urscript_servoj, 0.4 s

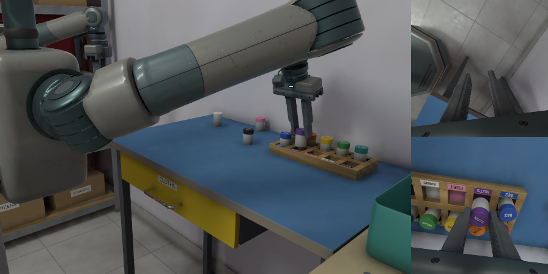R joints 121 42 -120 99 96 -68 53, 693 -270 859, 31 0 -95, -1 100 -1, 32. L joints 119 77 -94 123 109 -106 -2, 422 432 907, 0 0 -100, 77 64 0, 30. Torso joints 486. Base. Camera -170 -836 1155, 63 72 -30, 75 -66 1
servoj([2.1101, 0.7253, -2.0955, 1.7303, 1.6824, -1.1800, 0.9313]) # right
rq_move(191) # right
servoj([2.0779, 1.3458, -1.6412, 2.1443, 1.9029, -1.8568, -0.0338]) # left
rq_move(195) # left
set_torso([0.486])
set_base([0.000, 0.000, 0.0000])

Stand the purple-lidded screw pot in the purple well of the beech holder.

servoj([2.1042, 0.7215, -2.1146, 1.7369, 1.6731, -1.1565, 0.9417]) # right
rq_move(198) # right
set_base([0.000, 0.000, 0.0002])
